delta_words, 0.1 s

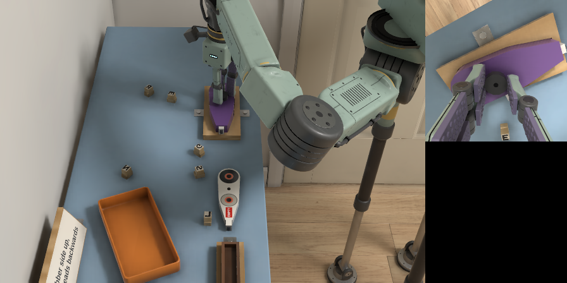R 22 855 1061, 0 100 0, -45 0 -89, 25. Camera 914, 0 69 73, 100 0 0

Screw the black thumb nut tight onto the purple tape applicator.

R left 1 down 2 cw 28 close 5
